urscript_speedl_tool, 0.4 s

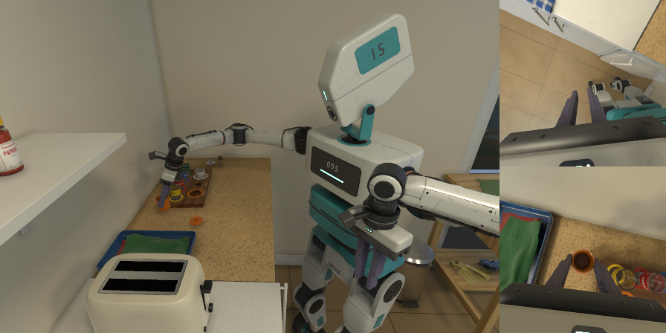R -382 642 975, -38 92 -1, -3 0 100, 53. L 257 532 461, 0 100 0, -49 0 87, 24. Base. Camera 729, -1 45 89, 100 3 0

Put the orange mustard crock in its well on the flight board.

speedl(in_tool([-0.119, 0.050, -0.062, -0.05, 0.00, 0.11]), a=5) # right
rq_move(157) # right
speedl(in_tool([0.000, 0.000, 0.000, 0.00, 0.00, 0.00]), a=5) # left
rq_move(207) # left
set_base([0.000, 0.000, 0.000])
